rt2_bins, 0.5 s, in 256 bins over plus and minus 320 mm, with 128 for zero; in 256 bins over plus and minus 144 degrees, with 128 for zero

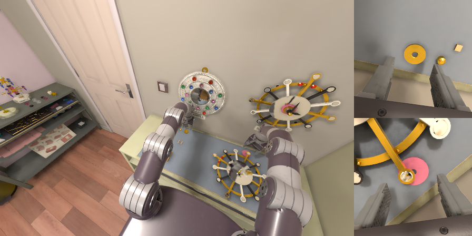R 617 -256 871, 3 0 -100, 58 81 2, 72. L 629 220 872, 7 0 -100, -6 100 0, 56. Base. Camera 19 33 1610, 64 29 -71, 41 -91 0

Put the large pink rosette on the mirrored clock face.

0 129 129 119 128 128 135 61 128 128 128 128 128 128 104 128 128 128
